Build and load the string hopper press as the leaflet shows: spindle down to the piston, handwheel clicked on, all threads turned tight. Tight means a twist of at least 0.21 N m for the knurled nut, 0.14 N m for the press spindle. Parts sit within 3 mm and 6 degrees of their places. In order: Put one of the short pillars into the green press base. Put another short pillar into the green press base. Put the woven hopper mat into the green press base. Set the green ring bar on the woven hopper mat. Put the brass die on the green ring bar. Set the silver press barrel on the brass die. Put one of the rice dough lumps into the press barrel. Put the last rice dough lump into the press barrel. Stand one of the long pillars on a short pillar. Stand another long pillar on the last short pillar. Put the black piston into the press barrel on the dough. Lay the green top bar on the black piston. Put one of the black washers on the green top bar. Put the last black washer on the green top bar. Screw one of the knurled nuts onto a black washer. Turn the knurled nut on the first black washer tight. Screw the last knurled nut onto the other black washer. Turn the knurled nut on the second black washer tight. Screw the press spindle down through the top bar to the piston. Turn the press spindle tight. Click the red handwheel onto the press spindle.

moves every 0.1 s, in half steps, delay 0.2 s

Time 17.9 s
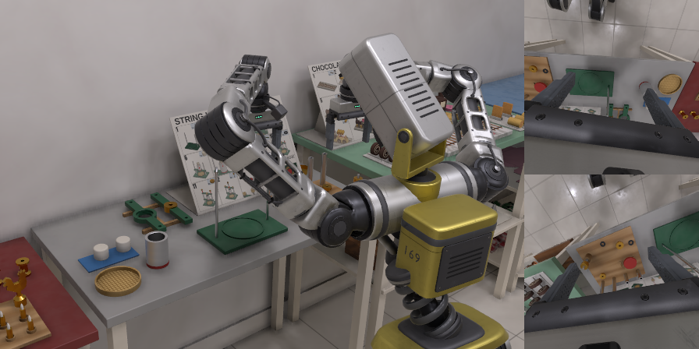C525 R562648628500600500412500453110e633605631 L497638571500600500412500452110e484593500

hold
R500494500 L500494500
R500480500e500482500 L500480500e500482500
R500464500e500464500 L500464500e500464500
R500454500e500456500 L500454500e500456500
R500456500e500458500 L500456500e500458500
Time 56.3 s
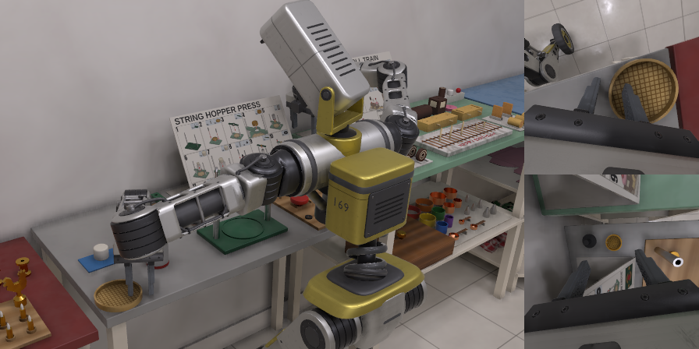C525 R541677722511599513564503423072e596617677 L434711539504597474401500486036e447637486

R498594501494578516500e493534507
R499586498495570513500e498532504
R496566498495554511500
R497544500497536510500
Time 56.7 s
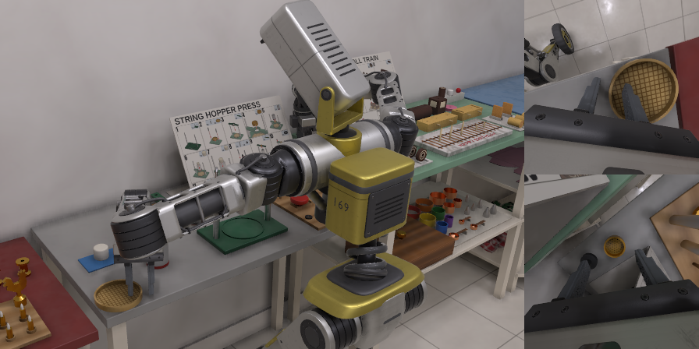C525 R541696723505600502510502401072e594625679 L434711539504597474401500486036e447637486

R498520501499518506500
R500504500
hold
hold
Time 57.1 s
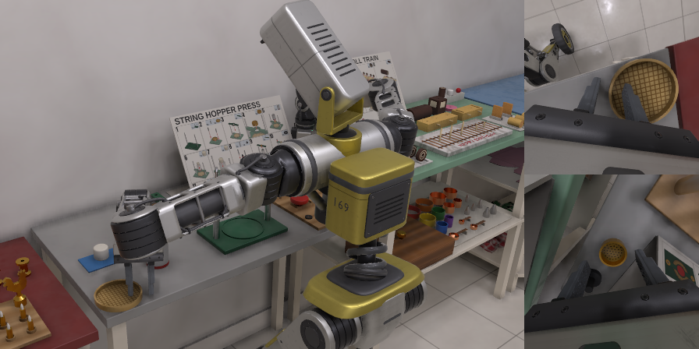C525 R540704723499600500487500401072e594628679 L434711539504597474401500486036e447637486

L500500500500500500464
hold
hold
hold
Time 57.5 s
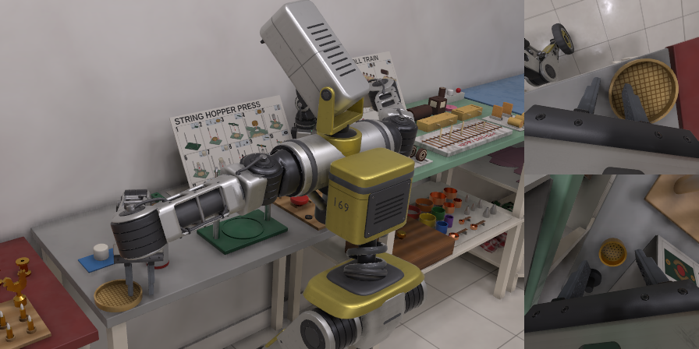C525 R540704723500600500487500401072e594628679 L434711539504597474401500486028e447637486

hold
hold
L501476502
L506452505500498500500
L527450520500490500500
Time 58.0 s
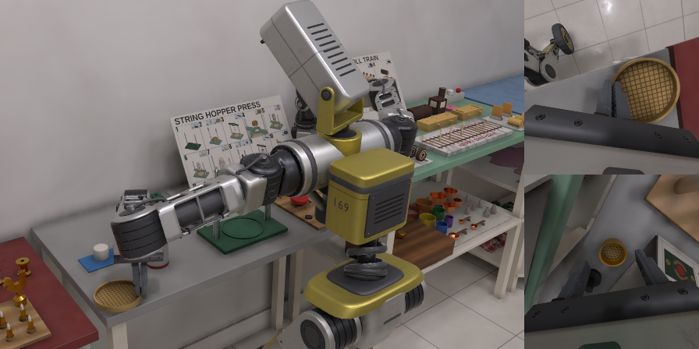C525 R540704723500600500487500401072e594628679 L434710539504597474401501486004e447637485

L550460538500478500500
L567466553500472500500
L576466559500468500500
L579466562500466500500
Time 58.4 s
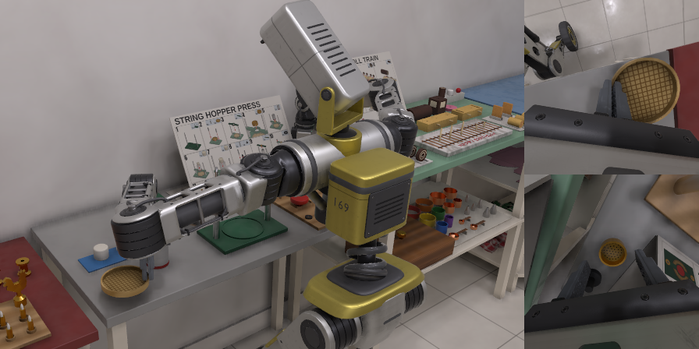C525 R540704723500600500487500401072e594628679 L440701544506597475402500478004e446637487

L580468563499466498500
L581468565500466497500e458466579
L581468565502464499500
L580466563502464499500
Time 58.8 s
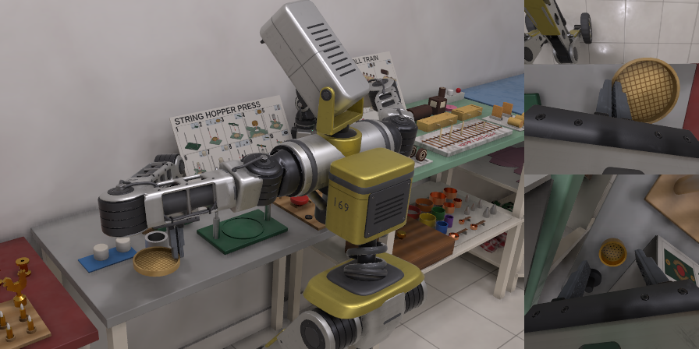C525 R540704723500600500487500401072e594628679 L456694557511597477411499455004e436632499

L581468562500466497500
L581468565500466497500e483456603
L579466566502466499500
L579466566502464499500
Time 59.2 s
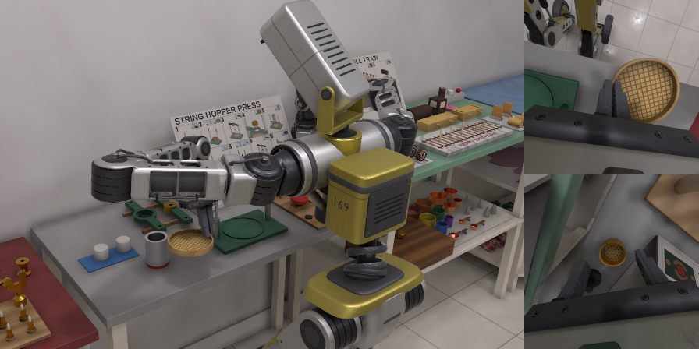C525 R540704723500600500487500401072e594628679 L474687570517597480425499434004e429624519

L577470566502464499500
L566480568502466499500
L554488569502466499500e518474580
L540502570500464497500e518482566
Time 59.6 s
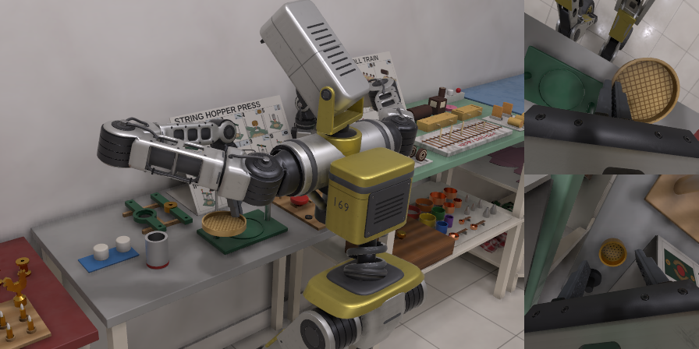C525 R540704723500600500487500401072e594628679 L491680584521597485444499417004e429615542

L524514569502464499500
L506528570502466499500
L492540572502466499500
L480552571502466499500
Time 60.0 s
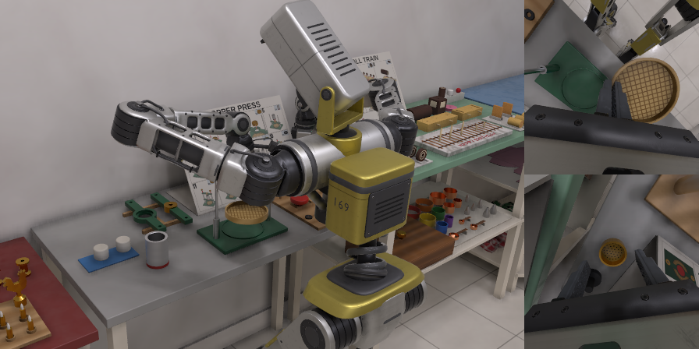C525 R540704723500600500487500401072e594628679 L500680598524597491468499405004e433611557

L467562570503466500500
L460566568503466500500
L460564565501468502500e506526525
L467552553501474502500
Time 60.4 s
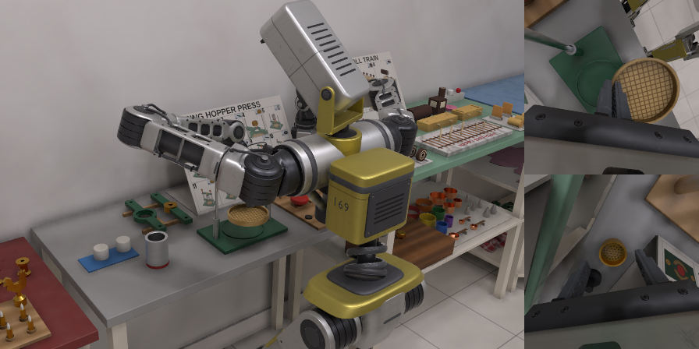C525 R540704723500600500487500401072e594628679 L496690614526596498493500400004e434617565

L476538539501482502500
L485520520501490502500
hold
hold
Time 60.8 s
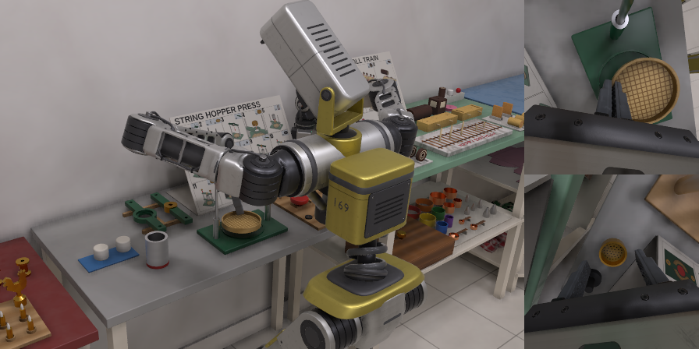C525 R540704723500600500487500401072e594628679 L489702625526597503512500401004e435622569

hold
L506502508504500499500
L510504515507500500500
L511508512
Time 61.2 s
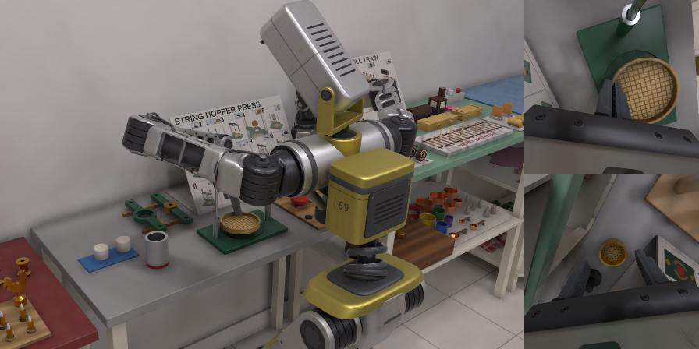C525 R540704723500600500487500401072e594628679 L488703626525597504514500401004e435623570

L505512507503500500500
hold
L500504500
hold
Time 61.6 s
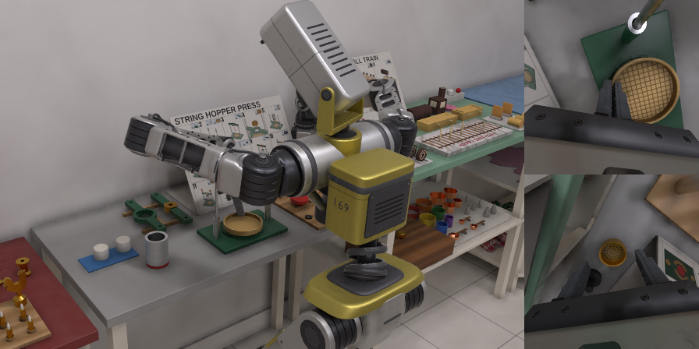C525 R540704723500600500487500401072e594628679 L490705628525597507514504401004e436624571

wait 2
L500504500
L500508500
L500510500
L500510500
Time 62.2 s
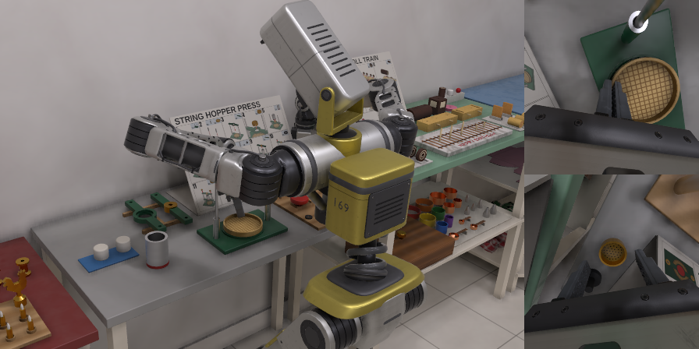C525 R540704723500600500487500401072e594628679 L490706628525597507514504401004e436624572

hold
L500502500
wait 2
L500502500500500500521
hold
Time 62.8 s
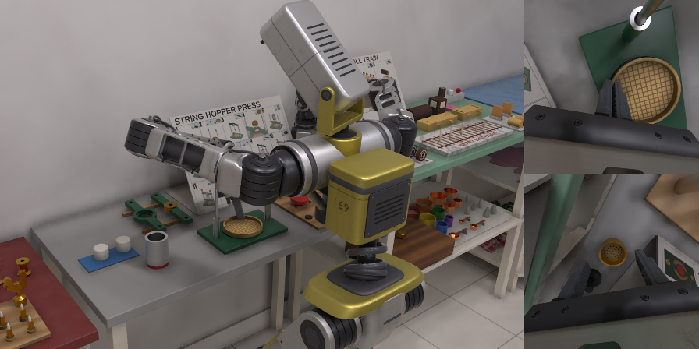C525 R540704723500600500487500401072e594628679 L490707628525597507514504401004e436625572

hold
hold
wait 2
L500476500
L493456500
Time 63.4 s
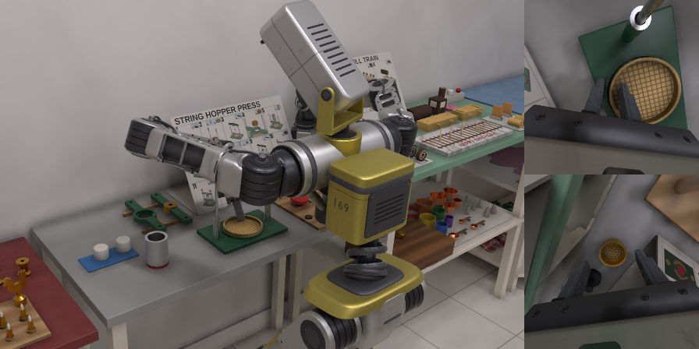C525 R540704723500600500487500401072e594628679 L490707628525597507514504401025e436625572

L461464501500504503500
L428484502500508507500
L408496502500510510500e489496474
L402502501498510511500e491494477
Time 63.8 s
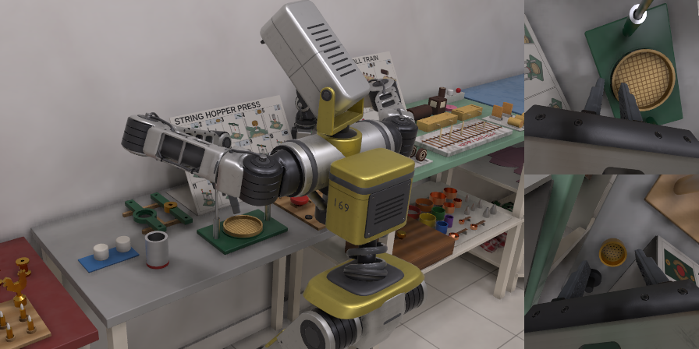C525 R540704723499600500487500401072e594628679 L484700628524597507512504401025e435622569

L400504500497510512500
L398504502498512511500
L398504502498512511500
L400504500498510511500
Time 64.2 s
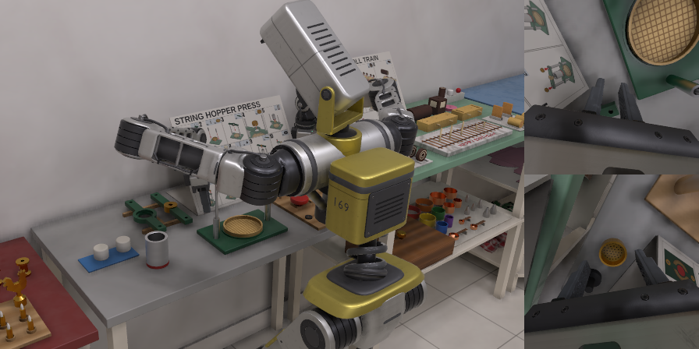C525 R540704723500600500487500401072e594628679 L463701629516599504504503400025e432622563

L401504502498510511500
L401502502499510513500e499502498
L404502503499510513500e501500504
L408500502498510511500
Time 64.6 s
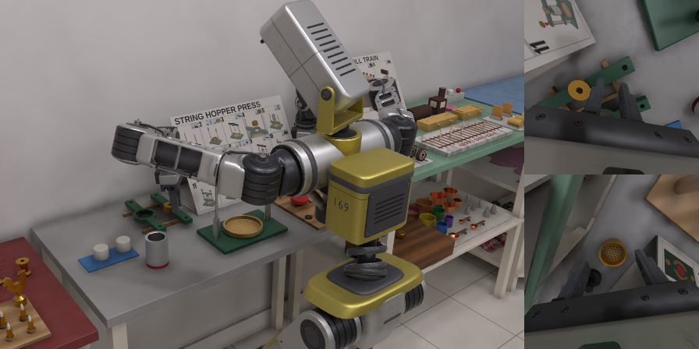C525 R540704723500600500487500401072e594628679 L441701629509600502495502400025e431624560

L425502502499508508500
L447502501500506507500
L473502500
L491500501500500503500
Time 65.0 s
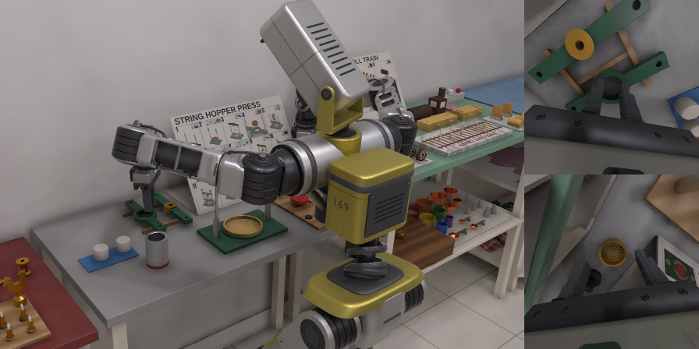C525 R540704723500600500487500401072e594628679 L423702629502600500488501401025e431625561

hold
hold
L500506500500500500540
L500512500500500500540
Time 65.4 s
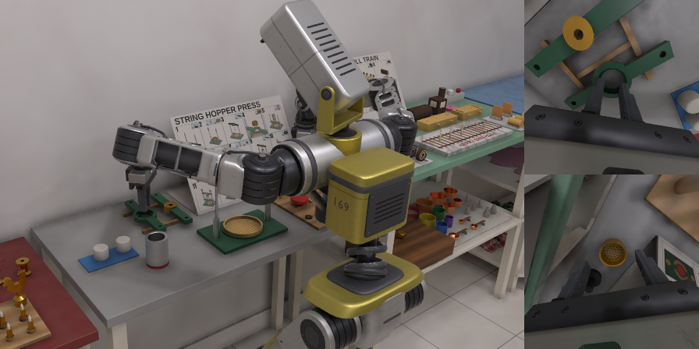C525 R540704723500600500487500401072e594628679 L421702629500600500488500401025e431625561

L500514500500500500540
L499516498500500500534
L499520498
L500524500
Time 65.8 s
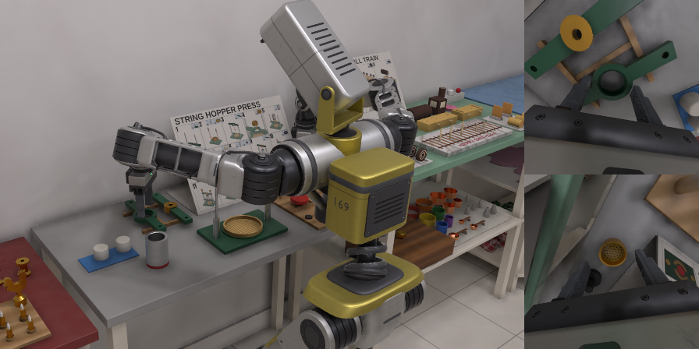C525 R540704723500600500487500401072e594628679 L421705629500600500488500401065e431627561

L500526500
L500536500
L499532498
hold
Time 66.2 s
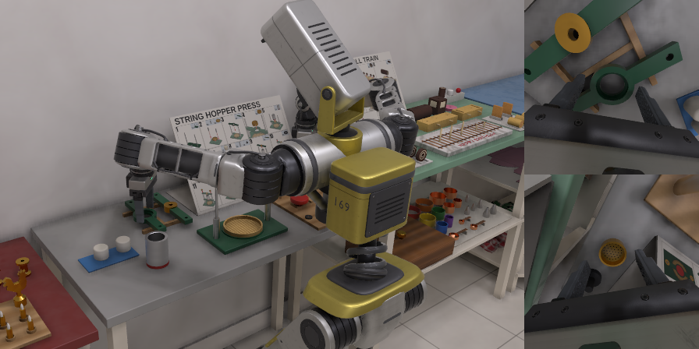C525 R540704723500600500487500401072e594628679 L421710629500600500488500401091e431630562

hold
hold
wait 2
L500500500500500500460
L500500500500500500460
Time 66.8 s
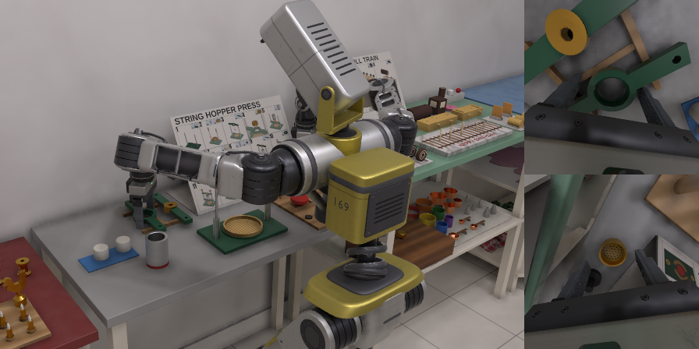C525 R540704723500600500487500401072e594628679 L421711629500600500488500401091e431630562

L500500500500500500460
L500500500500500500490
L500500500500500500490
L500500500500500500490
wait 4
L500476500e500480497
L504450499500504500500
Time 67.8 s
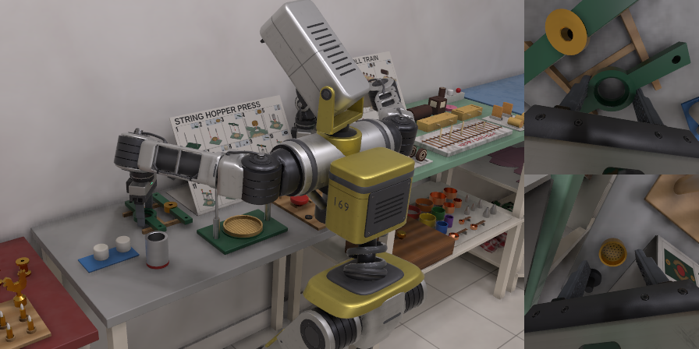C525 R540704723500600500487500401072e594628679 L421711629500600500488500401066e431630562

L519428499501518502500
L539422492500534500500
L551418488500548500500
L558416485500554500500
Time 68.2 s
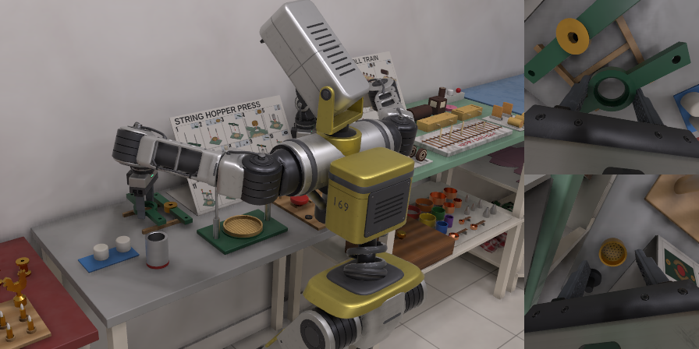C525 R540704723500600500487500401072e594628679 L423703629500600500482500402066e431625560

L563416485500556500500e503458476
L563416485500558500500e506458484
L564420483499558498500e507462485
L567424484499558498500e507466490
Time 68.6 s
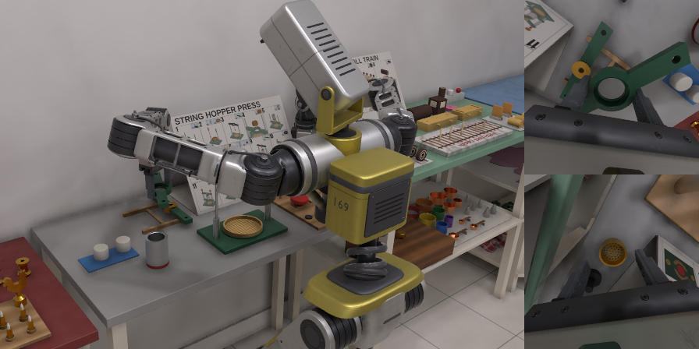C525 R540704723500600500487500401072e594628679 L434686626500600501446500416066e430617555

L572430483500558500500e508470494
L576434483500558500500e509470496
L579440480500558500500e510472500
L583446478500558500500e512474506
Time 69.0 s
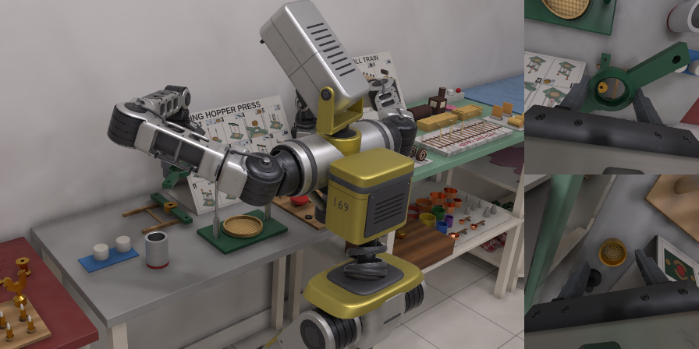C525 R540704723500600500487500401072e594628679 L449670622500600500415500447066e432609552

L585452478500556500500e513476511
L582458481499552498500e514476517
L567466484499542498500
L550476487500530500500
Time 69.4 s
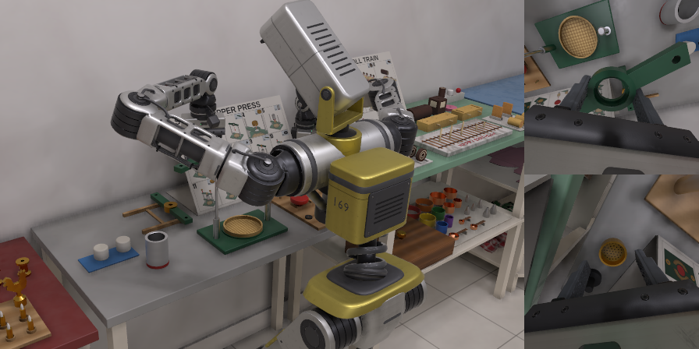C525 R540704723500600500487500401072e594628679 L467658617500600501401500488066e434604553

L527486493500516500500
hold
hold
hold
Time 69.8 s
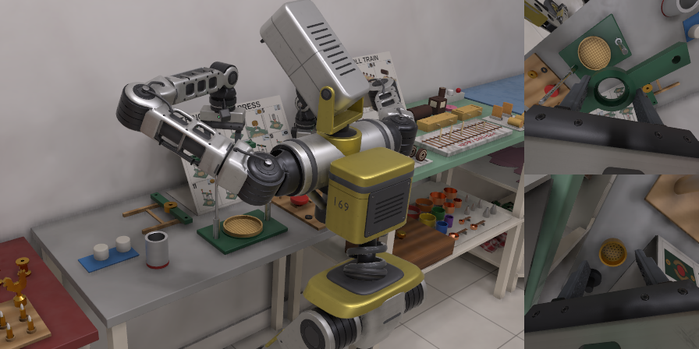C525 R540704723500600500487500401072e594628679 L478653615500600500401500512066e436601556

L523498501
L546498502
L558496503
L556498502
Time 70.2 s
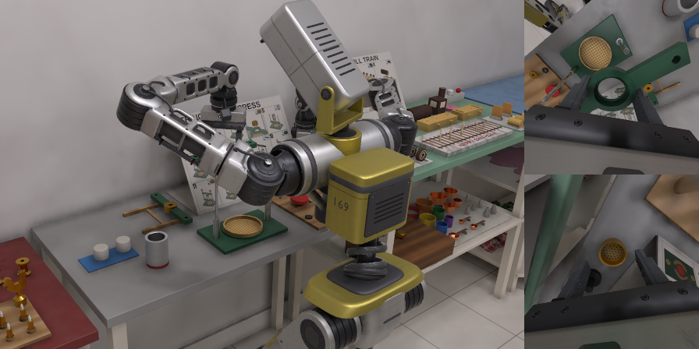C525 R540704723500600500487500401072e594628679 L479654615500600500401500512066e437600557

L538506502
L520512500
L507508500
hold
